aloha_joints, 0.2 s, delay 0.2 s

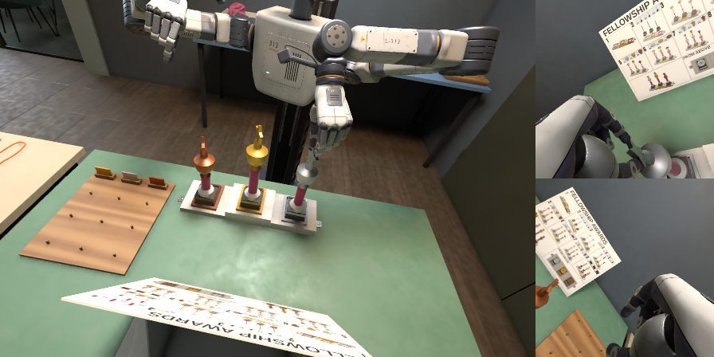R joints 96 47 -58 117 69 -81 28, 538 -129 1171, 40 -3 -92, 75 58 31, 22, tips 15 21 124, 15 73 126, 6 43 74, -10 40 66, -21 39 59. L joints 133 52 -115 119 80 -91 98, 507 261 1062, 0 -1 -100, -80 -60 0, 11, tips 14 -28 124, 15 -65 126, 6 -43 74, -10 -40 66, -22 -40 59. Torso joints 619. Base. Camera 1009 351 1417, -67 -26 -69, -46 88 12
[2.320, 0.905, -2.016, 2.073, 1.401, -1.593, 1.710, 0.11, 0.014, -0.028, 0.124, 0.015, -0.065, 0.126, 0.006, -0.043, 0.074, -0.010, -0.040, 0.066, -0.022, -0.040, 0.059, 1.675, 0.816, -1.011, 2.045, 1.199, -1.415, 0.494, 0.22, 0.015, 0.021, 0.124, 0.015, 0.073, 0.126, 0.006, 0.043, 0.074, -0.010, 0.040, 0.066, -0.021, 0.039, 0.059, 0.619, 0.000, 0.000, 0.000]

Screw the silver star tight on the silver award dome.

[2.303, 0.590, -2.147, 1.754, 1.777, -1.911, 2.527, 0.11, 0.015, -0.028, 0.124, 0.015, -0.065, 0.125, 0.006, -0.043, 0.075, -0.010, -0.040, 0.066, -0.021, -0.039, 0.060, 1.672, 0.818, -1.011, 2.049, 1.198, -1.413, 0.495, 0.23, 0.015, 0.021, 0.124, 0.015, 0.072, 0.126, 0.006, 0.043, 0.073, -0.010, 0.040, 0.066, -0.022, 0.039, 0.059, 0.621, 0.000, 0.000, 0.000]
